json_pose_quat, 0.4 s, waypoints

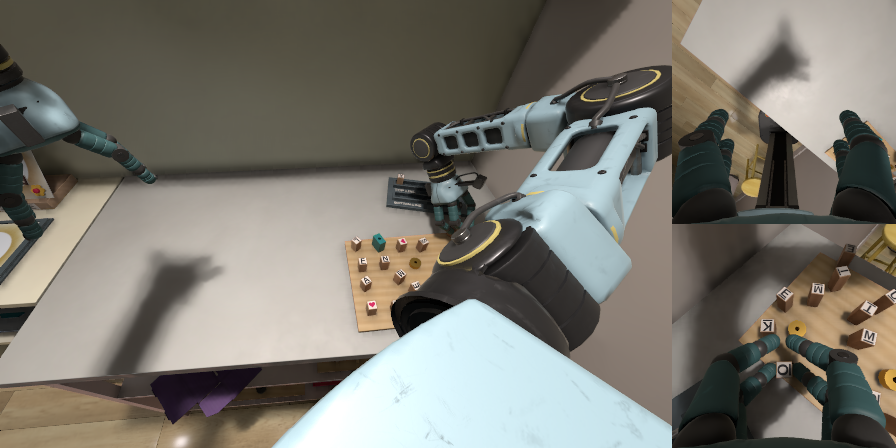R 166 -578 857, -62 3 -78, 4 100 0, 5, tips 19 -11 130, 19 9 129, -19 16 131, -19 -16 131. L 513 -31 1122, 0 0 -100, 0 -100 0, 112, tips 19 66 131, 19 -66 131, -19 -66 131, -19 66 131. Base. Camera 106 -60 1355, 44 -48 -76, -74 -68 0
{"right": {"position": [0.166, -0.578, 0.857], "rotation": [0.329, -0.020, -0.944, -0.007], "gripper": 0.005, "thumb": [0.019, -0.011, 0.130], "index": [0.019, 0.009, 0.129], "middle": [-0.019, 0.016, 0.131], "ring": [-0.019, -0.016, 0.131]}, "left": {"position": [0.513, -0.031, 1.122], "rotation": [0.001, -1.000, 0.000, 0.001], "gripper": 0.112, "thumb": [0.019, 0.066, 0.131], "index": [0.019, -0.066, 0.131], "middle": [-0.019, -0.066, 0.131], "ring": [-0.019, 0.066, 0.131]}, "base": [0.000, 0.000, 0.000]}

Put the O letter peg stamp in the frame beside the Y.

{"right": {"position": [0.230, -0.608, 0.903], "rotation": [0.328, 0.077, -0.941, 0.026], "gripper": 0.014, "thumb": [0.019, -0.015, 0.131], "index": [0.019, 0.015, 0.131], "middle": [-0.019, 0.015, 0.132], "ring": [-0.019, -0.015, 0.132]}, "left": {"position": [0.513, -0.030, 1.121], "rotation": [0.000, -1.000, 0.000, 0.001]}, "base": [0.000, 0.000, 0.001]}
